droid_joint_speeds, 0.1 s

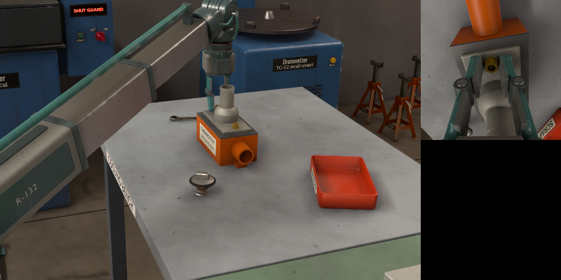R joints -40 103 205 204 0 -103 137, 701 540 100, 0 0 -100, 99 -13 0, 21. Torso joints 617. Base. Camera 197 -816 635, 31 86 -40, 94 -33 2

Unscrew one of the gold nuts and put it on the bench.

[0.00, 0.00, 0.000, 0.000, 0.00, 0.00, 0.00, 1.00, 0.000, 0.000, 0.000, 0.00]
